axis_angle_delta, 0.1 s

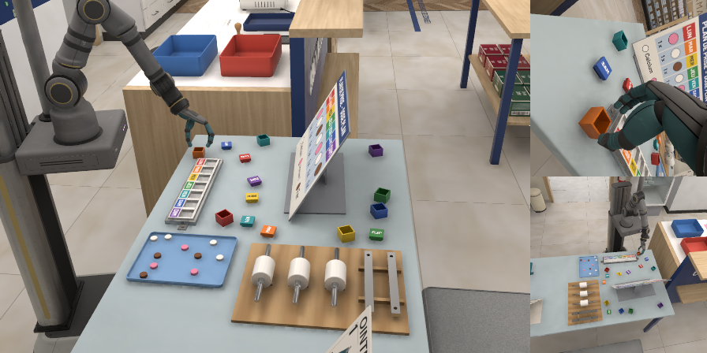R 428 -7 886, -6 -37 -93, 99 -14 0, 45, tips 13 12 105, 18 69 105, 4 70 105. Base. Camera 570 -1571 1682, 3 86 -51, 100 -7 -5

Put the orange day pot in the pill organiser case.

position: 0.0 0.0 -2.0; rotation: 0.47 -0.82 0.33 0.2; gripper: 4.7; thumb: 0.0 -0.3 0.0; index: 0.0 0.0 0.0; middle: 0.0 0.0 0.0
